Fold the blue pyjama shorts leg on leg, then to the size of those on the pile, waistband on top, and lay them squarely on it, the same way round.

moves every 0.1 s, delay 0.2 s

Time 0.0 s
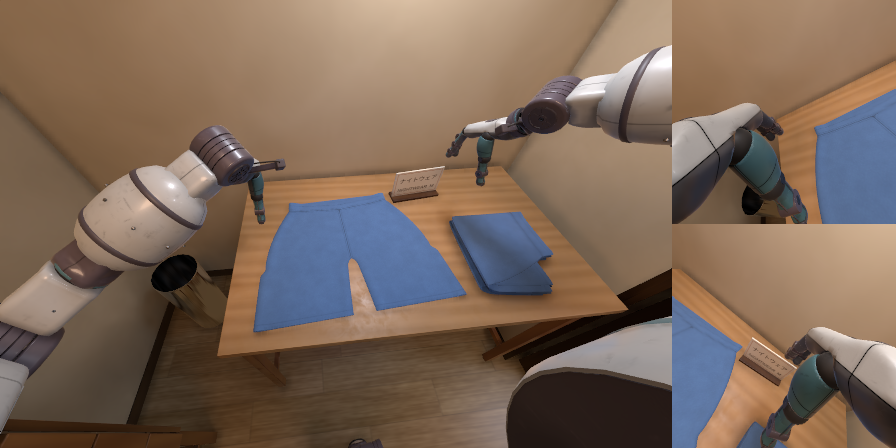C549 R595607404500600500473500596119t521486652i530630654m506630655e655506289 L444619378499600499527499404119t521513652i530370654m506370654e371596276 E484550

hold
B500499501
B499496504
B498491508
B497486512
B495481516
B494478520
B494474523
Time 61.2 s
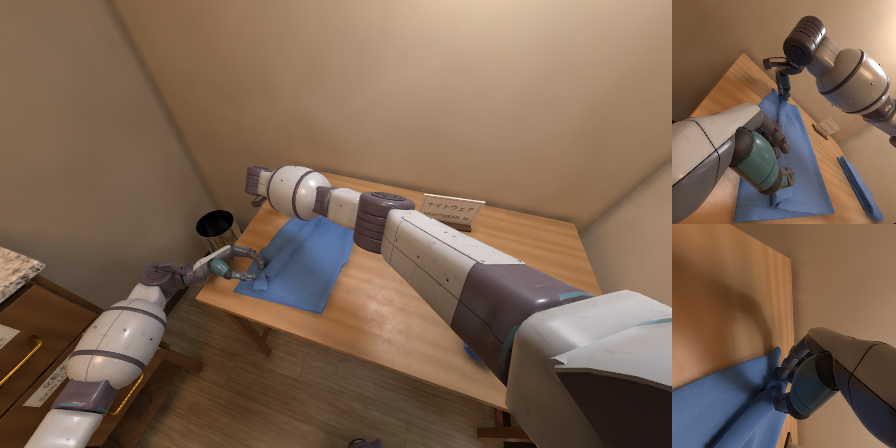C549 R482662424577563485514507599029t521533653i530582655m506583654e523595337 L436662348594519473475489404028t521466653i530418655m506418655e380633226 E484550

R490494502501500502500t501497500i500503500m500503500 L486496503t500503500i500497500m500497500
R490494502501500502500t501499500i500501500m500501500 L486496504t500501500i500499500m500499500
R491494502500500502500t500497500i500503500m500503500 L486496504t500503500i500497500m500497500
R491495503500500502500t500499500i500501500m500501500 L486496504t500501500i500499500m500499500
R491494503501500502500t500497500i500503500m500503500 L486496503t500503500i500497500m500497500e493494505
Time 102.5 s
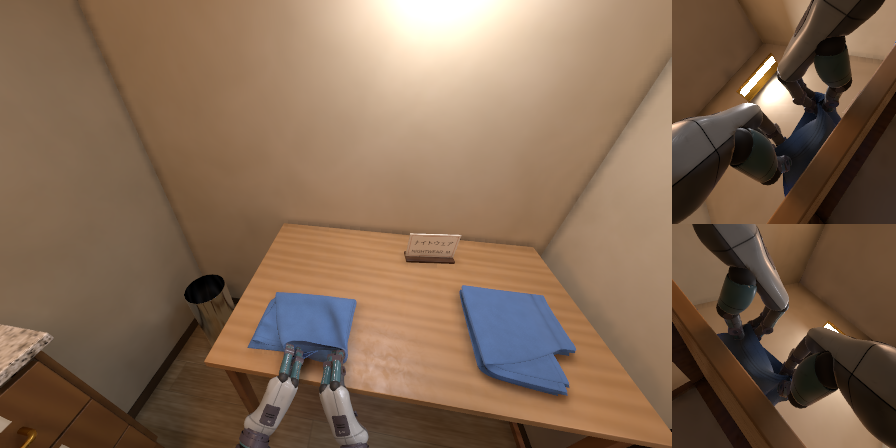C535 R501668333509519598463410521000t522554651i529574655m505567653e608646231 L468668336506524597459589481000t524444650i531426655m505431653e416650176 E500535

R502500499500500499500t499488502i500502499m500507501 L502500499t498516503i499496500m500492502
R502500499i500501500m500502501 L502500499t499508502i500498501m500497501
R502500499t500493500i500504500m500504500 Lt500506500i500496500m500496500
R502500499t500494500i500506500m500506500 L501500499t500506500i500494500m500494500
R501500498t500494500i500509500m500509500 L501500498i500493500m500494500
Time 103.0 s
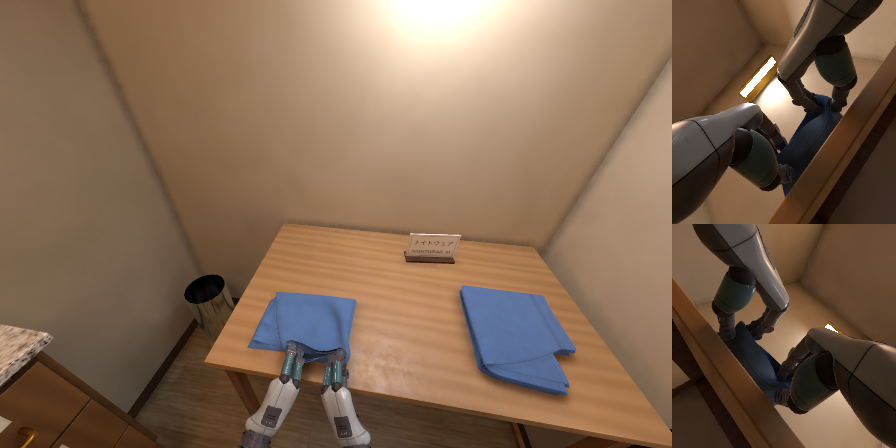C535 R502668332509519598462410521014t521540654i530574654m506574655e609646231 L469668335506523597459589482017t521461654i530424655m505423655e417650176 E500536

R500500497t500501500i500501500m500502500 L500500497499500500500t500499500i500499500m500501500
R499500494t500499500i500502500m500502500 L499499494t500501500i500499500m500499500
R499499492499500500500t500499500m500501500 L499499492499500500500
R499499489498500500500t500496500i500504500m500504500 L500500489498500500500t500503500i500497500m500496500
R499500488497500501500t500498500i500501500m500501500 L500500487497500500500t500501500i500499500m500499500
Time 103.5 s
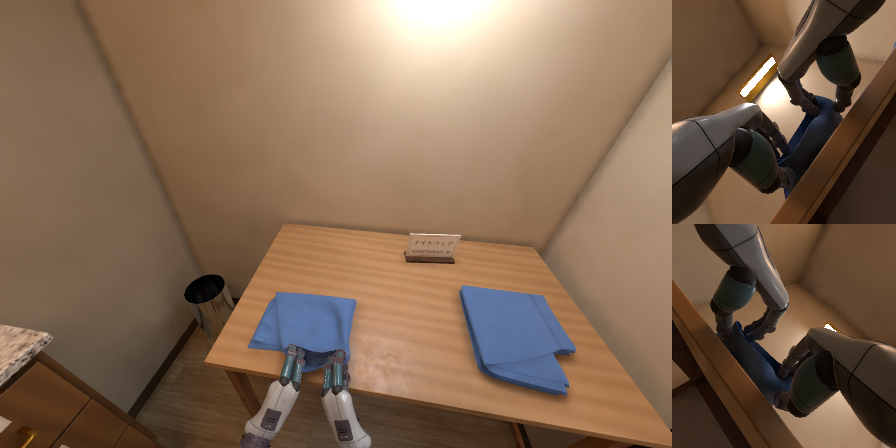C535 R502668330509519598462410521024t521536653i530580654m506581654e609645230 L469668333506524597459589481026t521465654i530419655m505419655e417649174 E500536

R499499487497500501500t500497500i500502500m500502500 L499499487497500500500t500502500i500498500m500498500
R499498487497500500500 L498499487497500500500t500501500i500499500m501500500
R499499487497500500500i500502500m500502500 L498499487497500501500t500502500i500498500m500498500
R499499488497500500500 L499498488498500501500t501501500i500499500m500499500
R499499489498500500500t501499500i500501500m500502500 L499499489497500500500t501501500i500499500m500499500
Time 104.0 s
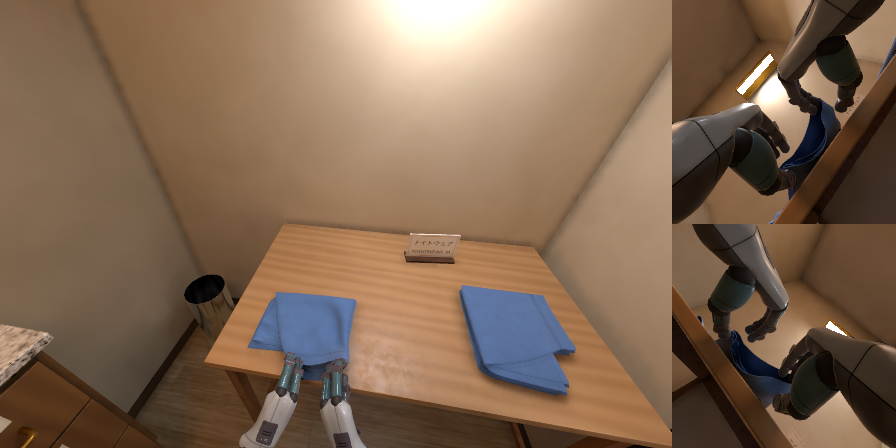C535 R502667324509525596463411526032t521532653i530584654m506584654e611645226 L468668327506529595458588476031t521468654i530416655m506416655e416646167 E500535

R500498490497500501500 L499499491496500500500i500499500
R500496491493500501500t500499500 L499497492493500500500
R501494493489501501500t500499500i500501500 L498494493490500501500t500501500m500499500
R501491494487501501500 L498491493487500501500i500499500
R501489493487500501500t500499500m500501500e507495493 L497489494486500501500
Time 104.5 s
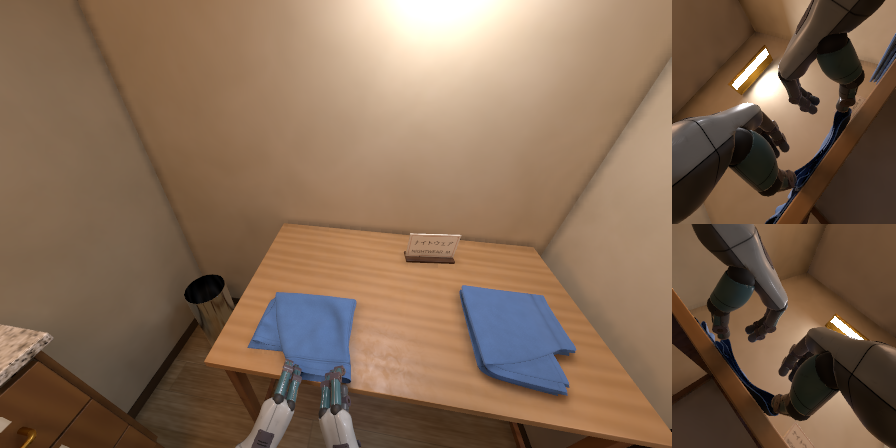C535 R502666318509534594464413535034t521531653i530585654m506586654e613644221 L468667321506538592458585468034t522469654i530415655m506415655e415642161 E500536

R501487494487500501500 L497487495487500501500t500501500
R501486496486500501500t500499500i500501500 L498486496487500501500m500499500
R502486497486500501500 L499486498486500501500
R502486499487500502500 L499487499486500501500
R502488501486500502500 L499488501486500502500
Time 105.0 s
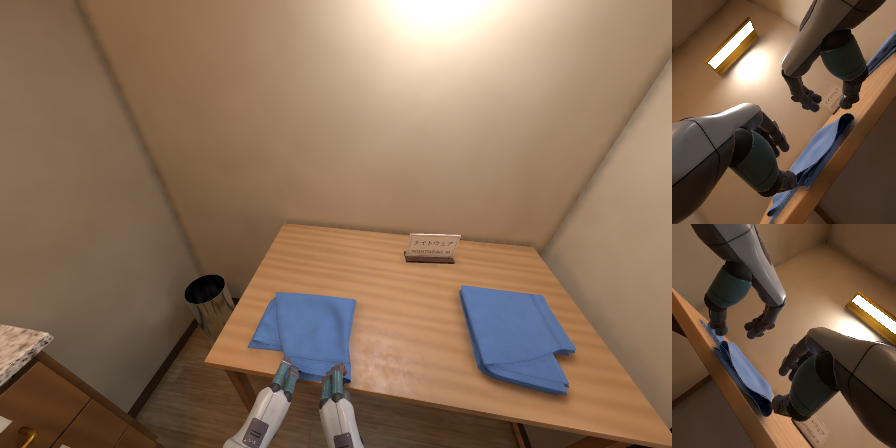C535 R502661315509557582466425556036t521530653i530586654m506587654e615642217 L467662318505560580456573448036t521470654i530414655m506414655e414638155 E500536

R502488504484500501500e501499512 L499488504485500502500
R502489507484500501500e500500518 L499488507483500501500
R502489510484500502500e498501520 L499489509483500501500
R502490511483500502500e496501523 L500490512483500501500
R502490512484500501500e495501526 L500490513484500501500
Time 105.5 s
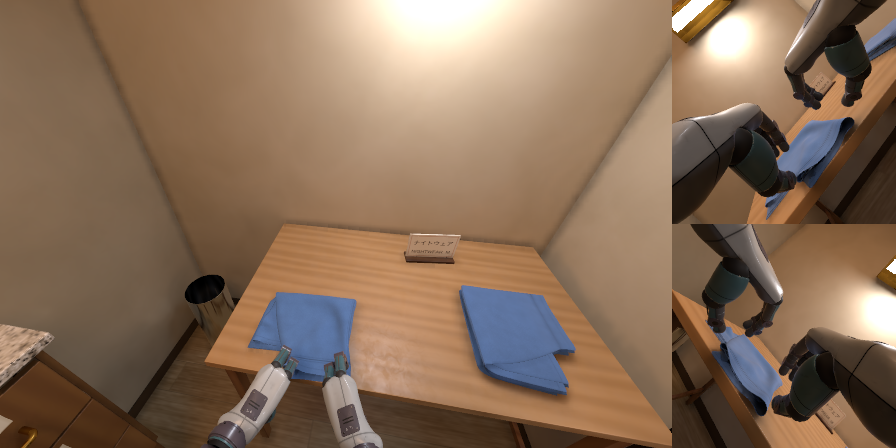C535 R503656316507577563467442575037t521529653i530587654m506587654e616642221 L466656319503580560454554430037t521470654i530414655m506413655e415642161 E500535

R502491513486500501500e495500526 L500491513485500501500
R502492513487500501500e495500525 L500493512487500501500e506517544
R502493511489500501500e495499523 L500493511489500501500
R502495509491500501500 L500495510491500501500
R501496506494501501500 L500496507494500501500
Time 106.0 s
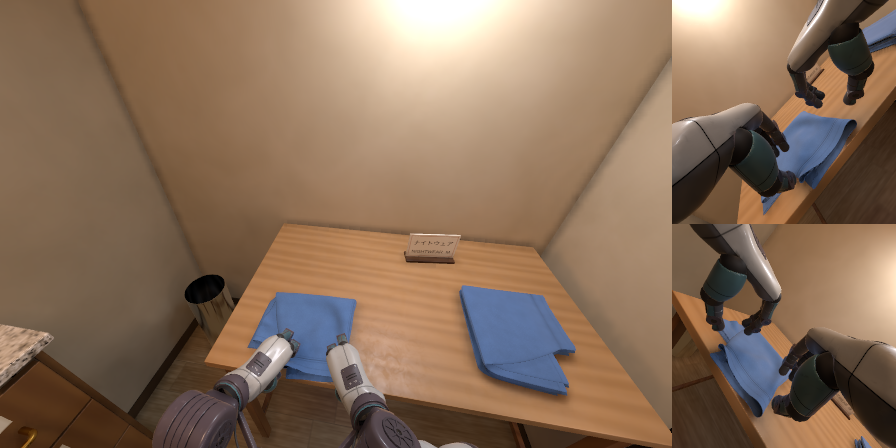C535 R504652321505591541468463587037t521529653i530587654m506587654e614642234 L466653324501593537453533418037t521470654i530414655m506413655e418653183 E500535

R500498504496501501500 L500497504496500500500
R500499501498500500500
L500499501
hold
hold
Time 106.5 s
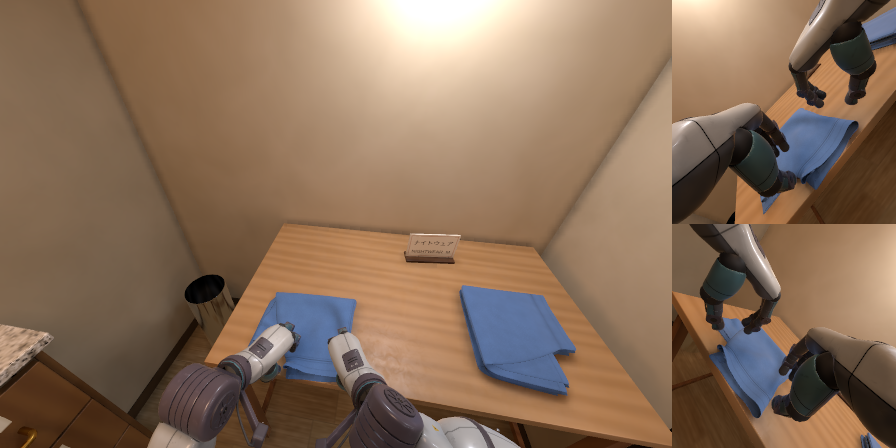C535 R504651323504594533469470590037t521529653i530587654m506587654e613642240 L466651327501596529453526416037t521470654i530414655m506413655e418656195 E500535

R500500502 L499500501
R501500503500501500500 L498500503499501500500t500501500i500499500
R501500505499503501500 L496500506499503501500
R501501506499504501500 L494500508498505501500
R501500509499505501500 L491500511497506501500t500501500i500499500m500499500
R501500511499505501500 L490500514497506501500
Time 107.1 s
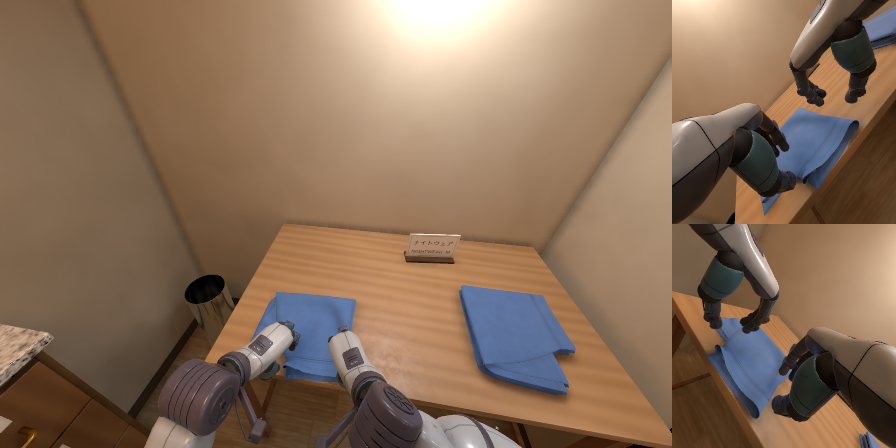C535 R505651324504595532471470591037t521529653i530587654m506587654e612642240 L465651328500596528451525417037t521471653i530413655m506413655e416656198 E500535

R501500512498506501500 L489499516496507501500t500502500i500499500m500498500
R502500513498507501500t500499500i500501500m500501500 L488500517496509501500t500501500m500499500
R502499515498508501500e487505509 L487500518495510501500t500502500i500498500m500498500
R502500515498508502500e486505510 L487500519495510501500t500501500i500499500m500499500
R502500516498508502500e485505509 L488499520495510501500t500502500i500498500m500498500
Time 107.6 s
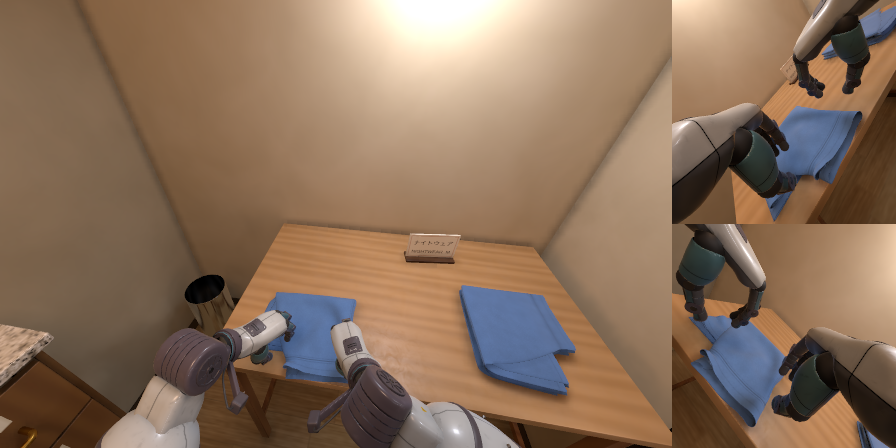C535 R505651330505596529481473594037t521529653i530587654m506587654e606645243 L460651335501598522439518423040t521472653i530412655m506411655e404654212 E500535

R503500515498508501500t500499500e484506508 L488500519495510501500t500501500i500499500m500500499
R503498516498509501500e483504509 L489498520496510501500t500502500i500498500m500498500
R502501515497509501500e483504509 L490500519495509501500i500499500m500499500
R502500515498508502500e484504509 L491499519495509501500t500503500i500498500m500498500
R503501515498508502500t500499500i500501500m500501500 L493500519495510501500t500501500i500499500m500499500
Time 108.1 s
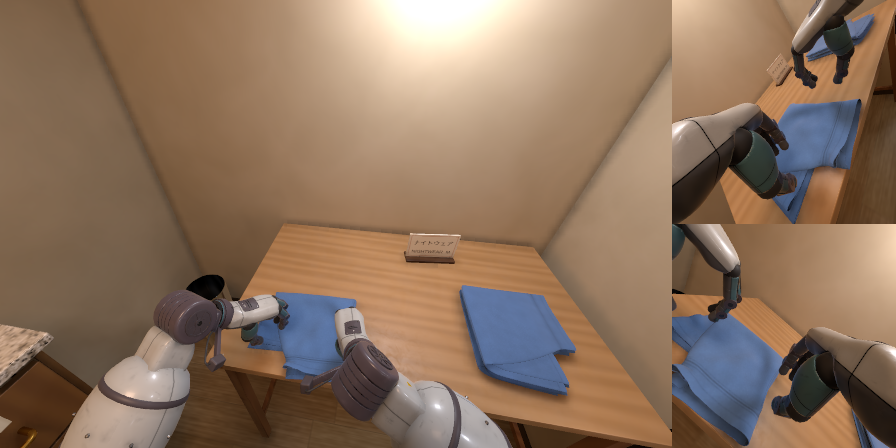C535 R507651338506597524497476597039t521528653i530588654m506588654e598648247 L453651345502599513425510434044t521474653i530409655m506410654e392649230 E500536

R503500516498508501500 L494499519495510501500t500502500i500498500m500498500
R502499516498508501500m500501500 L495498519496510501500i500499500m500499500
R502500516498509502500 L497500519496510501500t501502500i500498500m500498500
R502500515498509502500 L498500519496510501500i500499500m500499500e502491530
R503499515498508501500 L499501518498509501500t500502500i500498500m500498500e504493526
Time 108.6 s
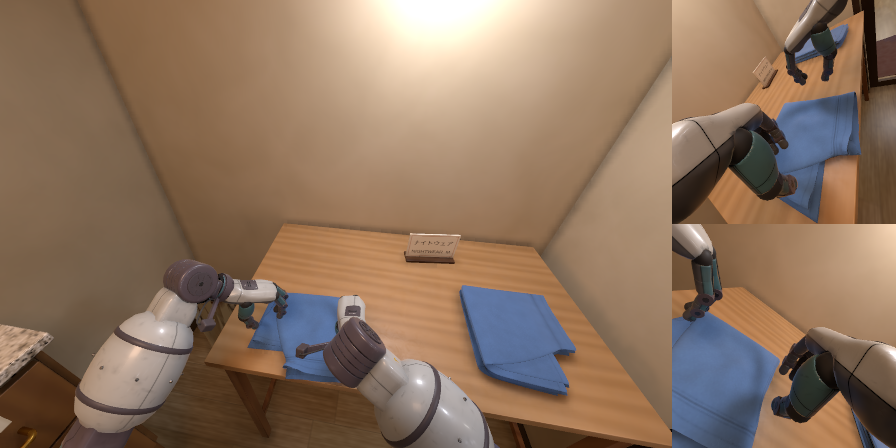C535 R508651346506598518513481597041t521527653i530589654m506589654e589650252 L449651355501600504414503448049t521477653i530407655m506407655e387642248 E500535

R503499516498508501500t500499500i500501500m500501500 L499501517499509500500t500501500i500499500m500499500e503493521
R503500515497508501500 L500502517500509499500t500502500i500499500m500498500
R502499515498508502500 L499501518501509498500t500501500m500499500
R502501515498508502500 L499504517500509499500t500502500i500499500m500499500
R502500516498508501500e487499513 L499504517500509499500t500501500
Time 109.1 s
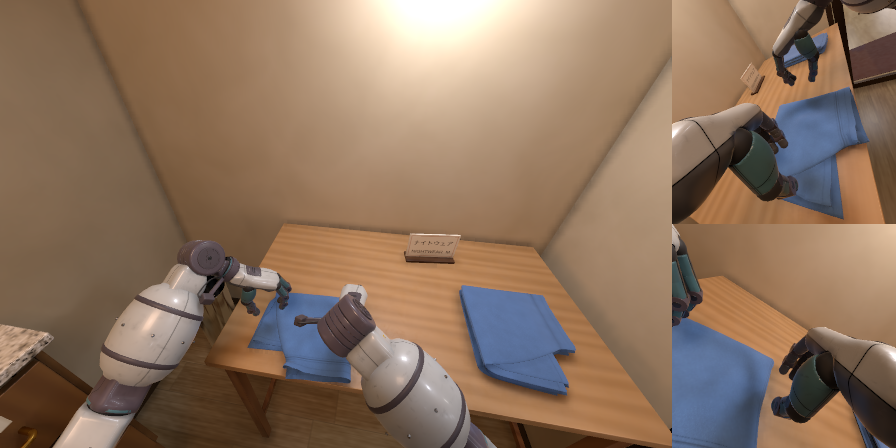C535 R510651354506599513529486595042t521527653i530589654m506590654e580651258 L449651365501600500406501465053t521479653i530405655m506405655e388638262 E500535

R503500516498509501500e487498514 L500504518501509499500t500502500i500498500m500498500
R503500516498509501500t500499500i500501500m500501500 L500506518501509499500t500501500i500499500m500499500
R502499515498508502500 L500506517500509499500t500502500i500498500m500498500
R502500515498508502500 L499505516500509499500t500501500m500499500
R503501515498508501500 L499506516500509499500t500502500m500499500
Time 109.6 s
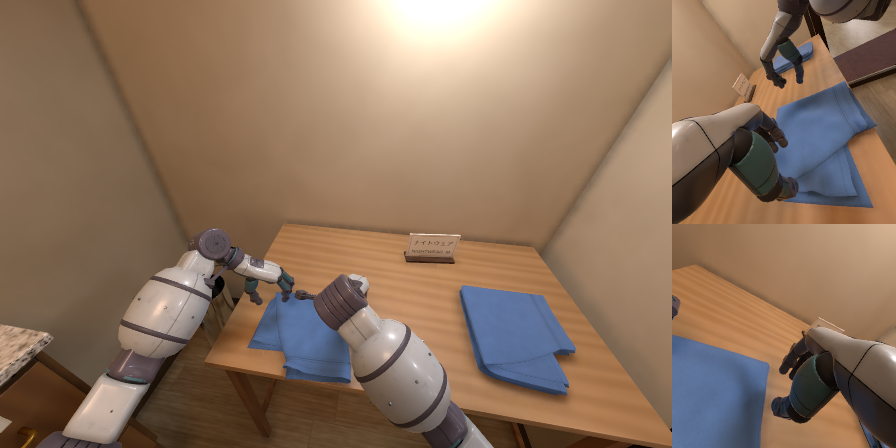C535 R511651362504600508544491589043t521527653i530590654m506590654e572650264 L449654374503600500402503481057t521481653i530403655m506403655e391634272 E500536

R503499515498507501500t501499500 L499506516501508499500i500499500
R502499514498507501500 L500506515501508499500m500499500
R502500512498507501500 L500506513500507499500i500499500
R502500511499506501500 L500505511500506500500t500501500i500499500m500499500
R502500509499505501500 L500504510501506500500i500499500m500499500
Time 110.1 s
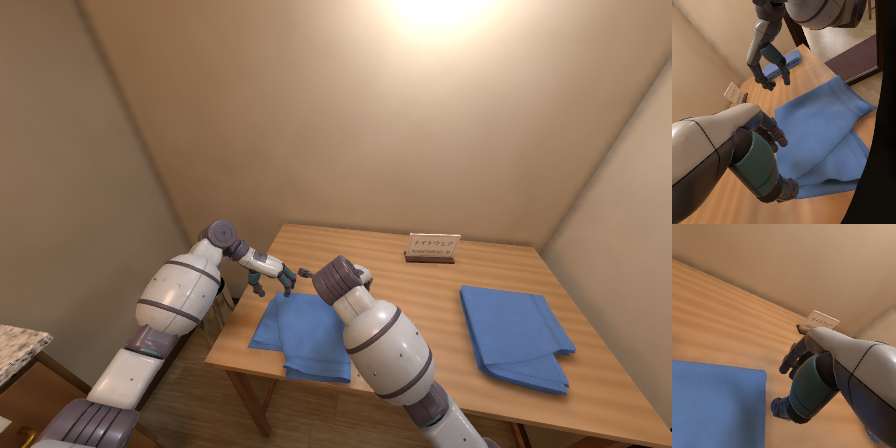C535 R512651370502600503556496583045t521526653i530590654m506591654e565649269 L448657383506600500400506498060t521483653i530402655m506402655e394630282 E500536

R502500507499504501500 L500503509501505500500
R501500506499503501500i500501500 L500503507500504500500
R500500505500502500500 L500502504
R500500503500501500500 L500501503500501500500
R500499501500501500500
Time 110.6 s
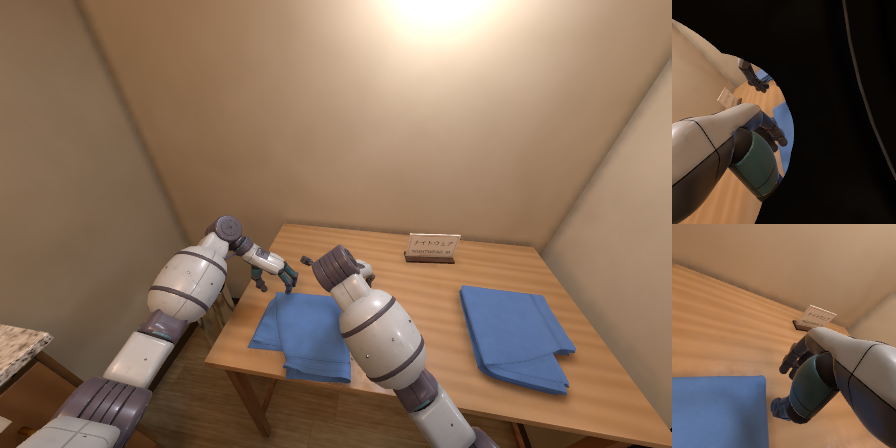C535 R513651375500600500564500577045t522525653i530591654m506591654e560648273 L448659388507600499401507508062t521483653i530401655m506401655e397626289 E500535

hold
hold
hold
Le495496500
Le483488502
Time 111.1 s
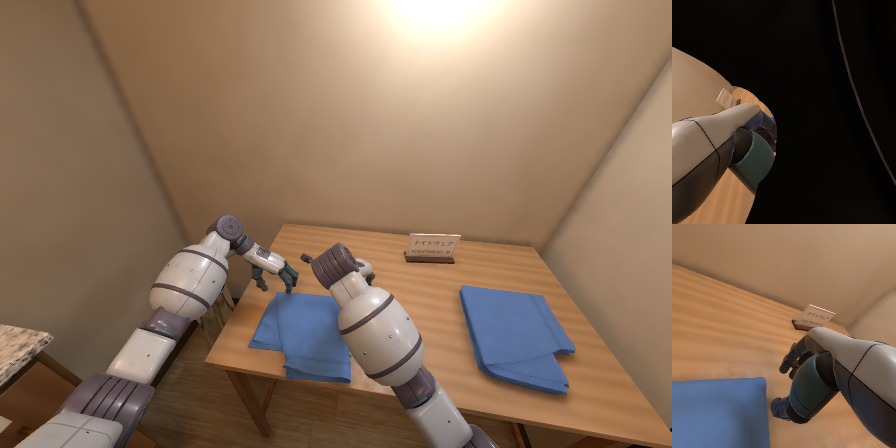C535 R513651376500600500565500576045t522525653i530591654m506591654e559647274 L448660388507600499401507509062t521483653i530401655m506401655e397626290 E500535

Le474481503
Le472479503
R500500500 Le474477504
Le475476505
Le477475505
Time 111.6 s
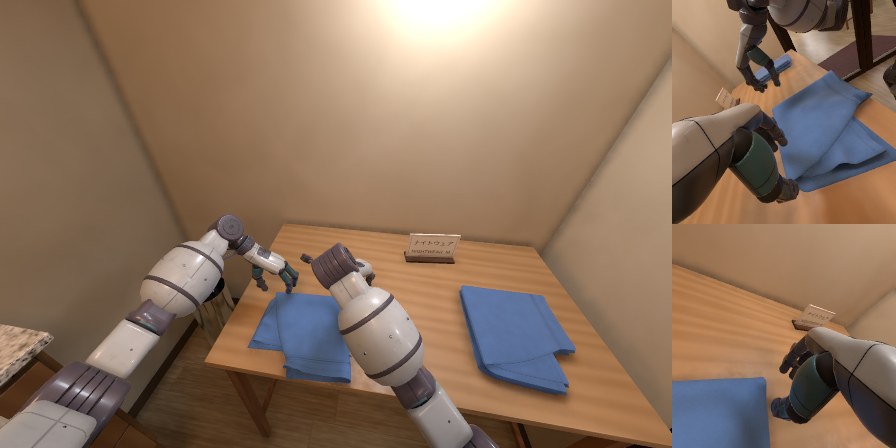C535 R513651376500600500565500576045t522525653i530591654m506591654e560647274 L448660388506600499401506509062t521483653i530401655m506400655e389619291 E500535

L500500500e479475506
Le481473506
Le482474506
Le484473507
Le486474507
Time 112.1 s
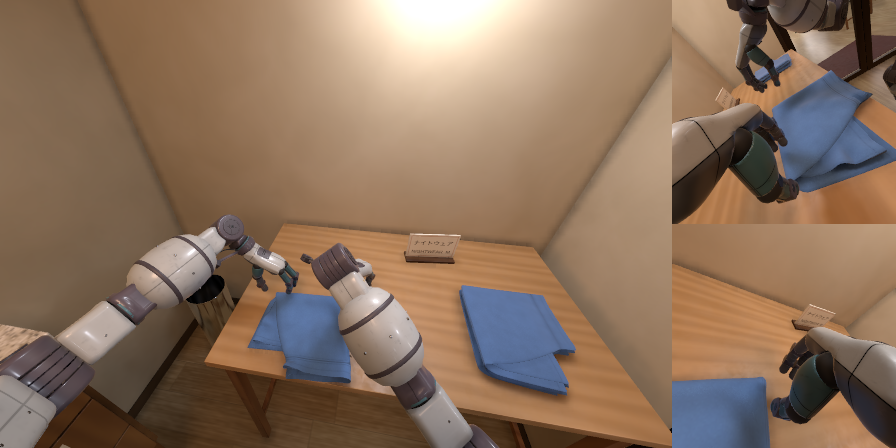C535 R513651376500600500565500576045t522525653i530591654m506591654e560648274 L448660388506600499401506509062t521483653i530401655m506400655e377606294 E500535

Le488473508
Le490474508
Le491474508
L499499501e494480506
hold
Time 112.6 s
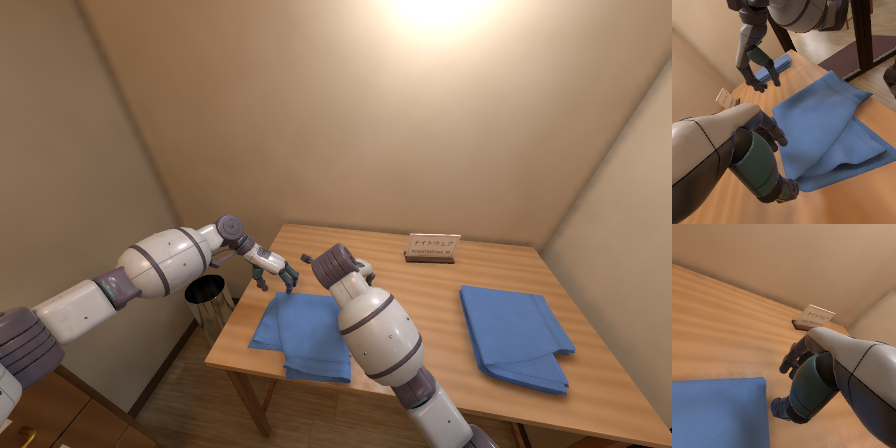C535 R513651376500600500565500576045t522525653i530591654m506591654e560647274 L448660388506600499401506509062t521483653i530401655m506400655e370591298 E500535

hold
hold
Re507497504
Re520492512
Re530486518
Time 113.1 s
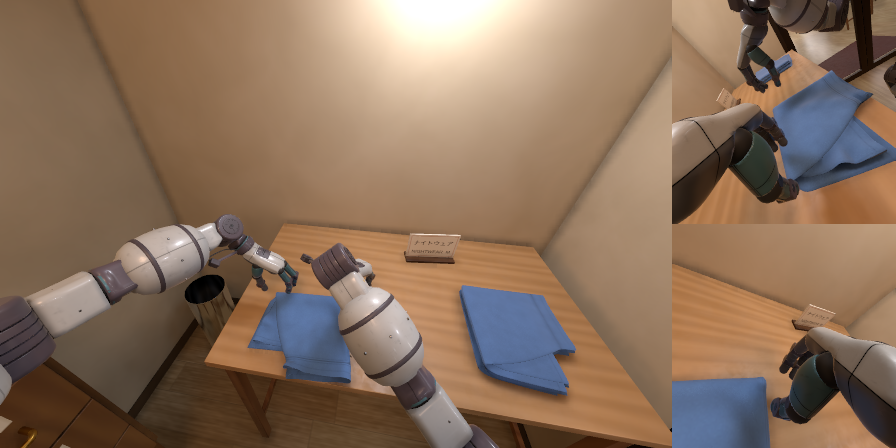C535 R513651376500600500565500576045t522525653i530591654m506591654e560647274 L448660389507600499401507509062t521483653i530401655m506400655e368586299 E500536

Re533482521
R500499501e532480522
Re531479521
Re529477521
Re528475521
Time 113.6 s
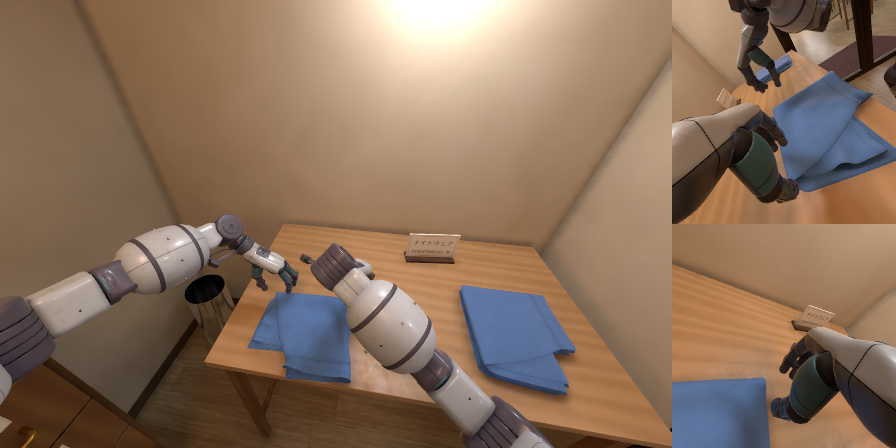C535 R513651376501600501565499576045t522525653i530591654m506591654e574640283 L448660388507600499401507509062t521483653i530401655m506400655e368586299 E500535

R500500500e526474521
Re524473521
Re523472521
Re521470520
R499499500e519469520
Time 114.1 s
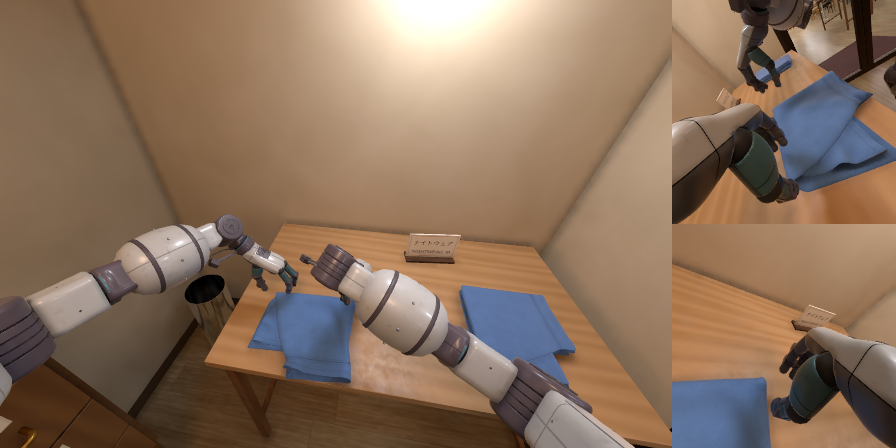C535 R513651376501600501565499576045t522525653i530591654m506591654e588627294 L448660389507600499401507509062t521483653i530401655m506400655e368586299 E500535

R499499500500499501500e517468519
Re516468519
Re513467519
Re511466519
Re509465518
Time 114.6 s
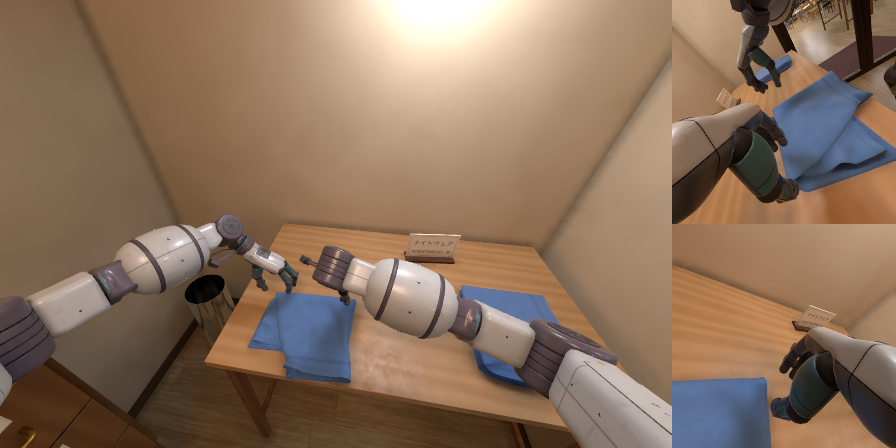C535 R513651376501600501565499576045t522525653i530591654m506591654e598610305 L448660389507600499401507509062t521483653i530401655m506400655e368586299 E500535

Re507465518
Re505464517
Re504463517
Re502462516
Re500462516
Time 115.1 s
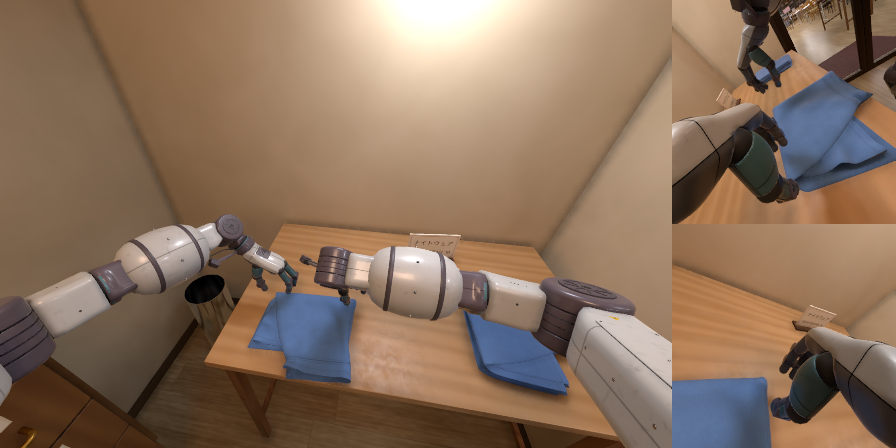C535 R513651376500600501565499576045t522525653i530591654m506591654e603592314 L448660389507600499401507509062t521483653i530401655m506400655e368586299 E500535

R500499500499500500500e498461515
Re496462514
Re494461514
Re492460513
Re490460512
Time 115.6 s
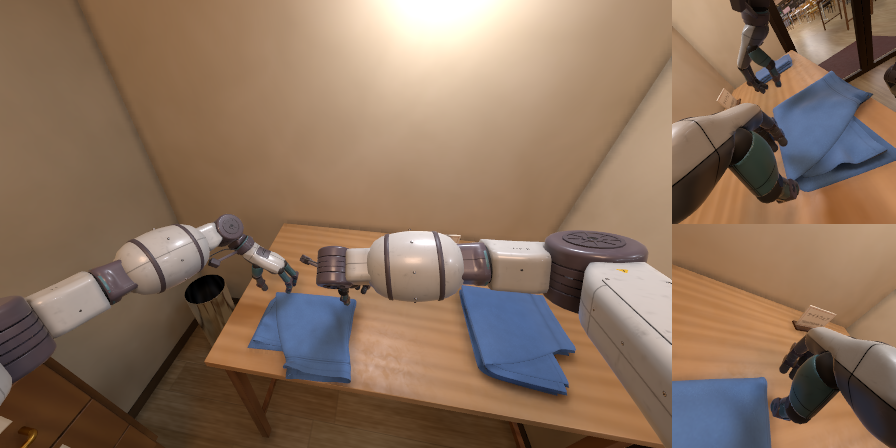C535 R513651376500600501565499576045t522525653i530591654m506591654e602571322 L448660389507600499401507509062t521483653i530401655m506400655e368586299 E500535

Re488459511
Re487463510
hold
Re497491502
hold
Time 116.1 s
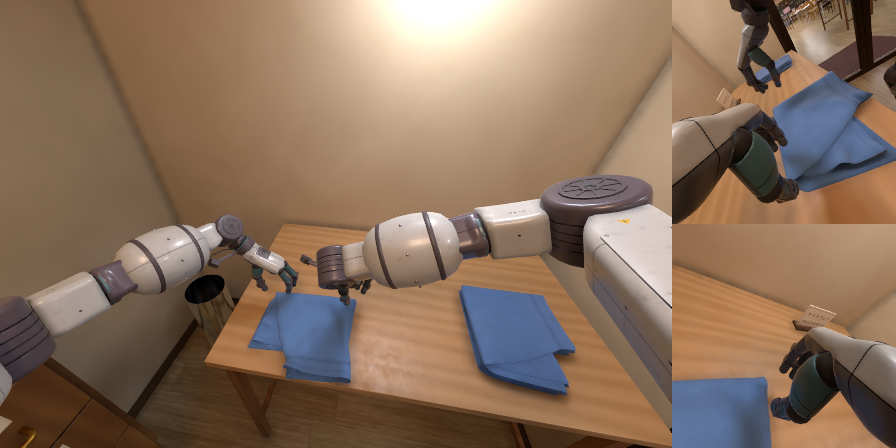C535 R513651376500600501565499576045t522525653i530591654m506591654e596550329 L448660389507600499401507509062t521483653i530401655m506400655e368586299 E500535

hold
hold
R500501501500501500500
R499501502500503500500 L500500499
R498503503499506501500 L501500499
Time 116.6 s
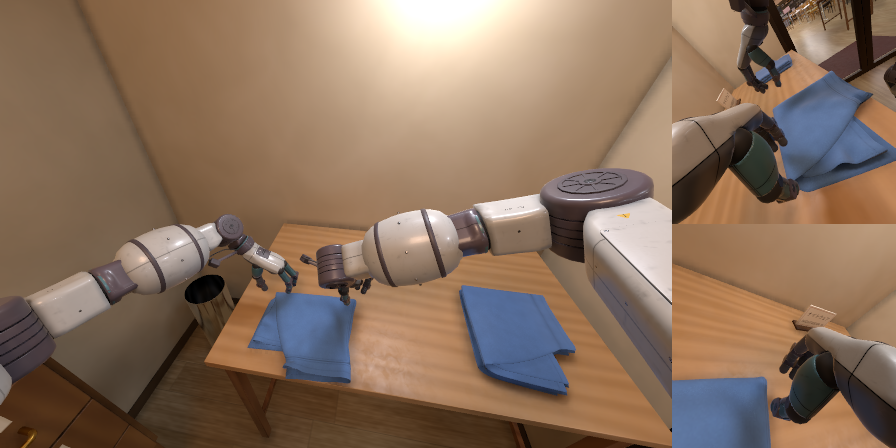C535 R513651376500600501565500576045t522525653i530591654m506591654e595548329 L448660389507600499401507509062t521483653i530401655m506400655e368586299 E500535

R498505504499508501500 L501500499t500501500i500499500m500499500
R498506504499511501500 L501501499
R498506505499513501500 L501501499501501500500
R498507506499514501500e487509504 L500502499
R498509505499514501500e486509504 L500502499500500500500
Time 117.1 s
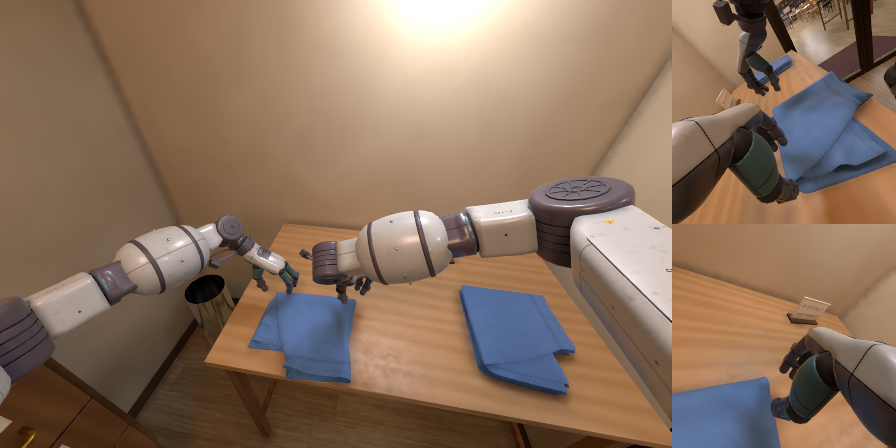C535 R512653377498600499576502565045t522525653i530591654m506591654e593552330 L449660388507600499401507509064t521484653i530400655m506400655e368586299 E500535

R497509505500514501500 L501502499
R498508504500514501500 L501502499
R498509503499514501500 L501503499
R499509503499514501500 L500503499i500499500m500499500
R499509503499514501500 L500503499
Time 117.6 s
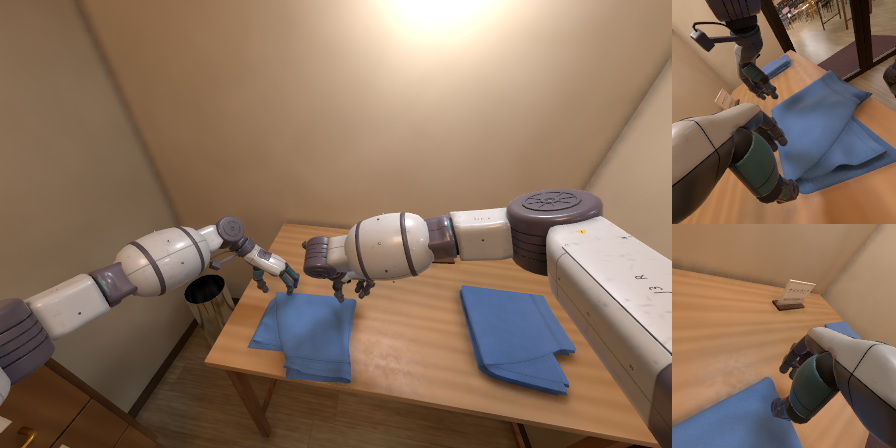C535 R511658380496600499590504543045t522525653i530591654m506591654e587557331 L449661387507600500401507509064t521484653i530400655m506400655e368587299 E500536

R499510502499513501500e490510501 L500504499
R499510501500512501500 L501504500
R500511500500509501500 L500504500t500501500
R501511500499505500500 L500507500
R500510500 L500508500
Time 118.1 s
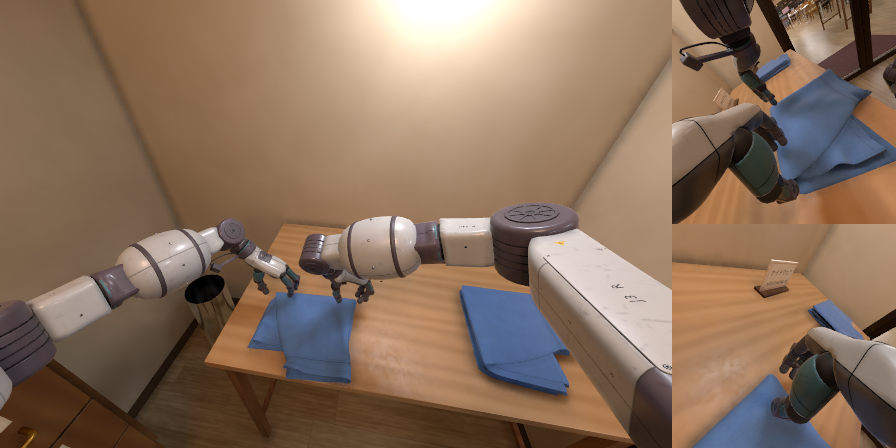C535 R511663381493600499598507520045t522525653i530591654m506591654e582564332 L449663387507600500401507509065t521484653i530399655m506399655e368588299 E500535

R500510500 L500509500
R500511500 L500511500
R500509500 L501511500
R500508500 L501510500
R500507500 L500508500
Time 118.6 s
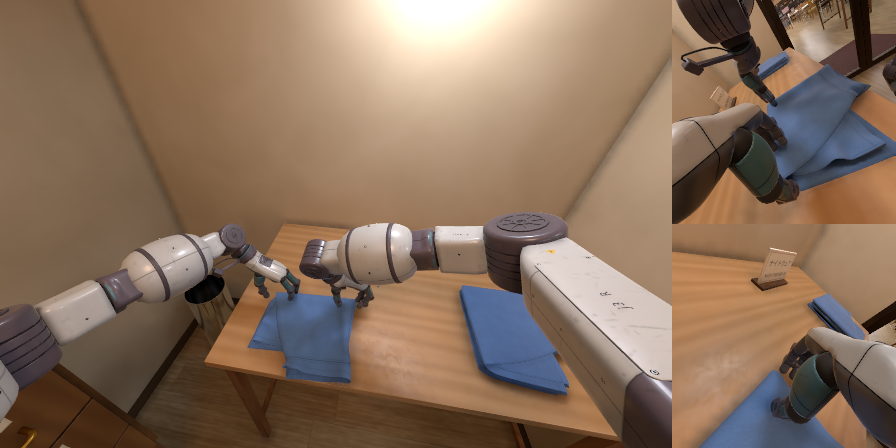C535 R511669381493600498598507517045t522525653i530591654m506591654e580568331 L449668387507600499401507509065t521485653i530399655m506399655e370590299 E500535

R500506500 L500506500
R500504500 L500504500
R500503500 L500503500
Re499497501 Le500497501
hold
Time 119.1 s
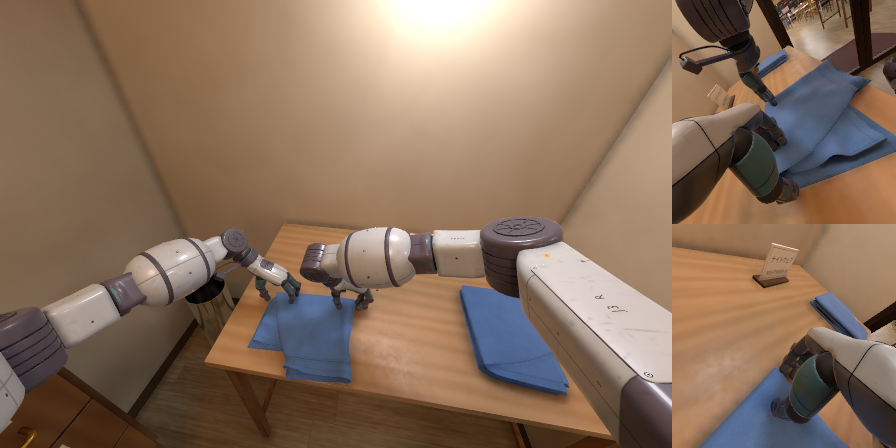C535 R511672381493600498598507517045t522525653i530591654m506591654e579570331 L449671387507600500401507509065t521485653i530399655m506399655e371592299 E500535

hold
hold
hold
hold
L500501500
R500502500 L500503500
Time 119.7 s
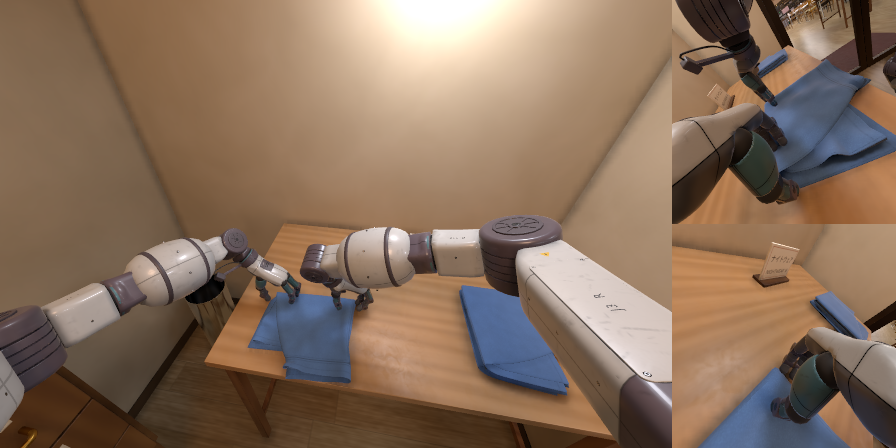C535 R511672381493600498598507517045t522525653i530591654m506591654e579570331 L449672387507600500401507509065t521485653i530399655m506399655e371591299 E500535

R499503500 L500504500
R499504500 L500504500m501501499
R500504500 L500504500
hold
R500502500t499499500 L500503500
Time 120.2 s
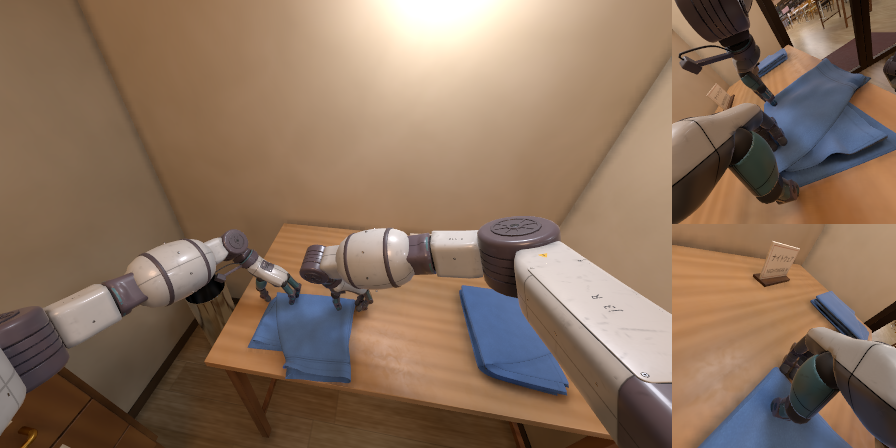C535 R510673381493600498598507517045t522525653i530591654m506591654e578570331 L449673387507600500401507509065t521485653i530399655m506399654e371592299 E500536

hold
R500503500 L500503500i499500500m500500501
R500503500t499498500
L500503499
L500504499m499500501
R499503500t499498501 L500504500
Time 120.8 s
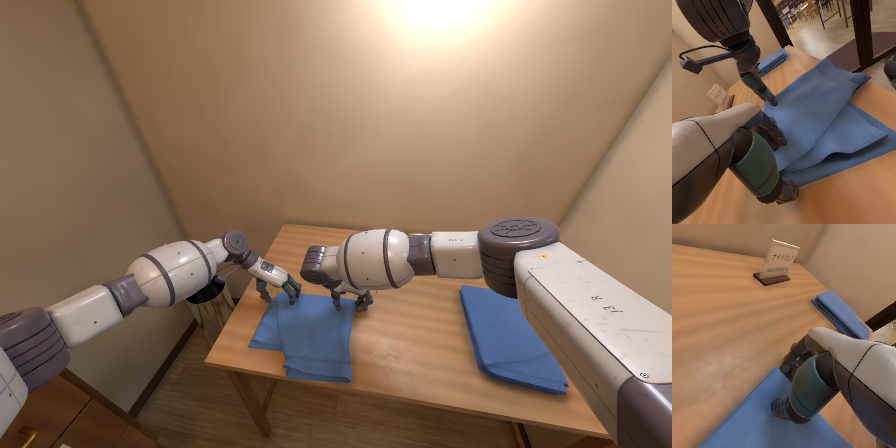C535 R511674381493600498598507517045t522525653i530591654m506591654e578571331 L449674388507600500401507509065t521485653i530399655m506399654e372592299 E500535

hold
Li500499500
R500503500i499499500
Lm501499501
R500503500500500500500i499499501 Li501499500
R500503500500500501500t499497500 L499504500500501500500
R500503500500500502500 L499504500499501499500
R500503500499500502500i501500500 L500503500499500499500
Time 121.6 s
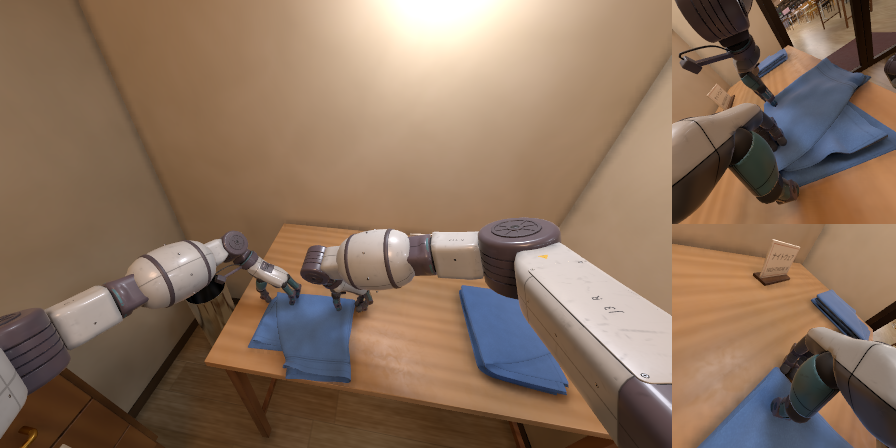C535 R511673381492600498598508517045t522525654i529591655m506591654e579571331 L449674387508600500401508509065t521485653i530399655m506399654e371593299 E500535

R499503500499500502500 Lt501500500
hold
Rt500502500i501499500m500499500 L501504500
Ri500498499 Lt501493500i500505500m500503500
R498503500t500504500i500497500m500498500 L502503500t501482498i499511499m500506499
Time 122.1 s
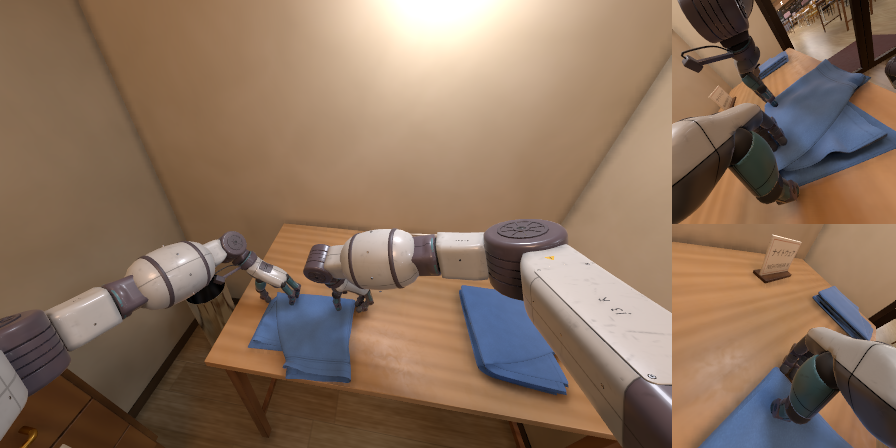C535 R511673381489599498598511517047t521524653i530591655m506591654e581571331 L449674388510600500401510509066t521485653i530399655m506399655e372593299 E500535

R498503500t500507499i500494499 Lt502470495i499519497m500510498
R498503500t501517497i500488498m500495499 L502503500t503468493i500522496m500514498
R497503500t502526494i500482496m500491498 L502503500t502482496i500515498m500513499
Rt502527492i500483495m500491497 Lt500497500i500508500
Rt502519494i500489497m500493498 L500503500t498507503i500503500m500506500
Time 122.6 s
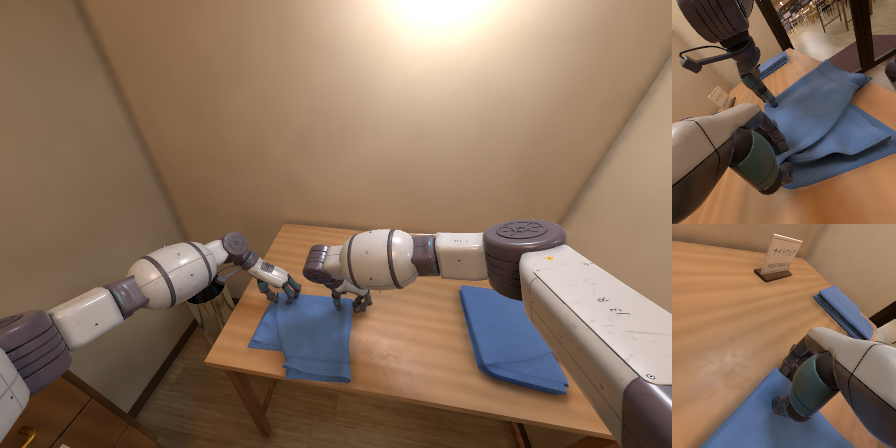C535 R510674381489599498598512517032t522531653i530582653m506586654e580572331 L451674387510599500401510510019t524453648i530417652m506410653e372594299 E500536

R500503500t500509498i500495500m500497500 Lt499508503i500501500
R500503500t500504500i500499501m500499501 L500504501t499511503i500497501m500501501
R499503500 L500504501t499513503i500494501m500499501
Rt499502500i500499500m500499501 L501503500t499512502i500494501m500498501
R498504500t499501500i500499500 L502504500t499506501i500497501m500501501
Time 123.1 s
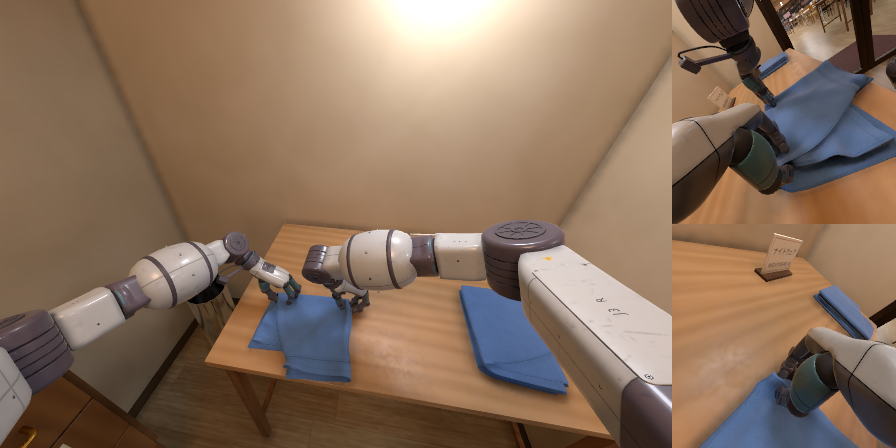C535 R509674381489599498598512517012t523543651i530574653m506579653e580572331 L451674387510599500401510510026t522462652i530418654m506414653e372594299 E500536

Rt499497501i500502501m500500501
R498503500t499494502i500505502m500502501 L503504500t500498500i500501500
R498503500t499498501i500502500m501500500 Lt500496500m500499501
R497503500t500504500i500496499m500498499 L503503500t501485497i500507499m500502500
Rt500510497i500491497m500495498 L503503500t502475493i500514496m500506498
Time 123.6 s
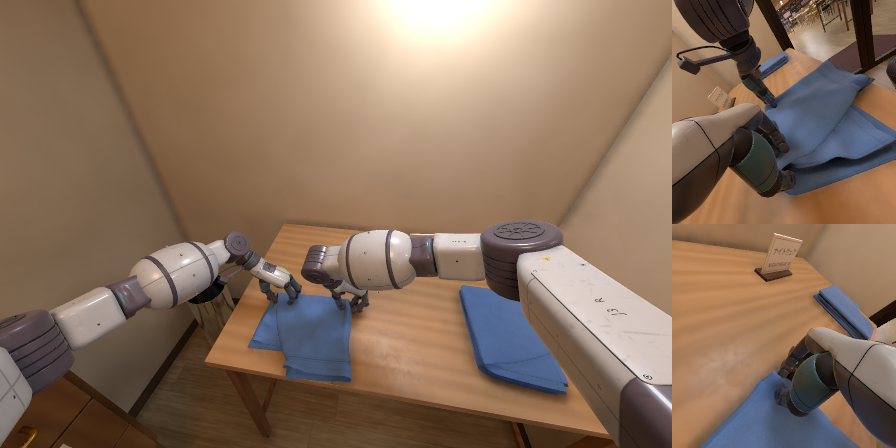C535 R509674381489599498598512517016t522542651i530578654m506580654e580572331 L452674387510600500401510509032t521469653i529417654m506416654e372594299 E500535

R498503500t501518494i499486496m500493498 Lt503470489i500519494m500509497
R498503500t502520493i499485495m500493498 L502504501t503478491i500515495m500508498
Rt503523491i499484494m500493497 L501503501500500500500t502485494i500513496m500507499
R498503500t503523491i500483494m501493497 L501503501t502485494i500514496m500507499
R498504500t502523490m501493497 L501504501t502483493i500515495m501508498
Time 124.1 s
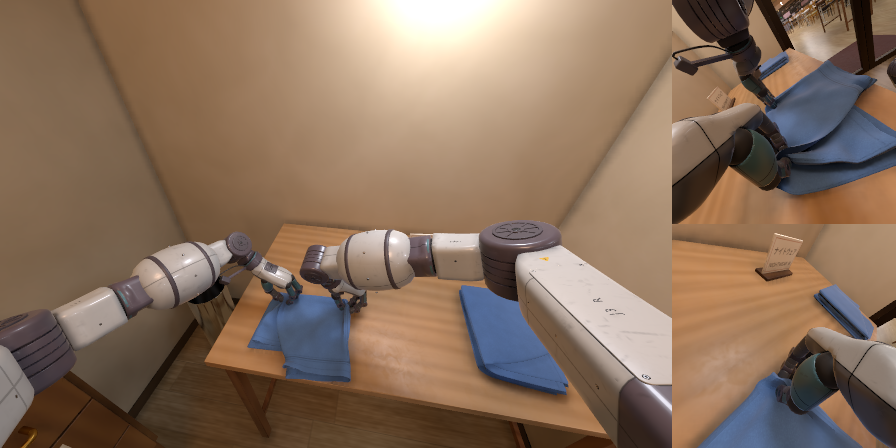C535 R508674381489599498598512517006t522548651i529574653m506575653e579572331 L454674387510600500401510510004t523448648i530426652m506421652e373594299 E500535

Rt502523490i500482493 Lt502482493i500516494m501508498
R499503500t502523490i499481493m500492497 L501504500m500508498
R498504500 L501504500t502481493i499517494
Rt502523490i500480492 L501505500m500508498
R498503500 L502504501t502481492i499518494
